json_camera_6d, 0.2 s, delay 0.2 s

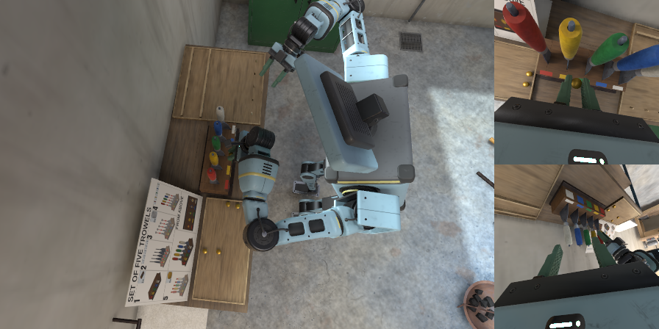R 82 -330 1132, -58 69 44, 68 71 -21, 56. L -61 -40 1140, -52 21 83, 10 -95 31, 19. Base. Camera 1282, 2 -31 -95
{"right": {"position": [0.082, -0.330, 1.132], "rotation": [0.456, -0.181, 0.872, 0.678, 0.705, -0.208], "gripper": 0.056}, "left": {"position": [-0.061, -0.040, 1.140], "rotation": [-0.851, -0.240, -0.467, 0.099, -0.947, 0.306], "gripper": 0.019}, "base": [0.000, 0.000, 0.000]}

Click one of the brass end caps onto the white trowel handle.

{"right": {"position": [0.082, -0.330, 1.133], "rotation": [0.456, -0.181, 0.871, 0.678, 0.705, -0.209], "gripper": 0.056}, "left": {"position": [-0.064, -0.142, 1.121], "rotation": [-0.852, -0.246, -0.462, 0.108, -0.946, 0.305], "gripper": 0.000}, "base": [0.000, 0.000, 0.000]}
